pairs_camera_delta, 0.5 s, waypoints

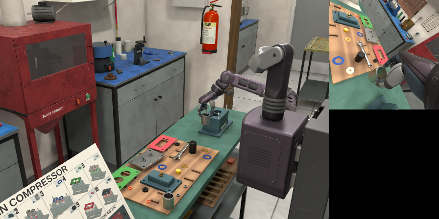R 191 25 1519, 0 92 39, -99 4 -10, 22, tips 13 15 105, 13 62 105, 5 38 53, -9 36 47, -18 35 43. Base. Camera 775, 0 -92 -39

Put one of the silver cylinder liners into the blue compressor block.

position x=+56 y=-70 z=+106 rotation rx=+0.1 ry=+16.1 rz=+6.8 grip=-15 thumb thumb_x=+1 thumb_y=+10 thumb_z=-1 index index_x=+1 index_y=-10 index_z=-2 middle middle_x=+0 middle_y=+0 middle_z=+0 ring ring_x=+0 ring_y=+0 ring_z=+0 little little_x=+0 little_y=+0 little_z=+0
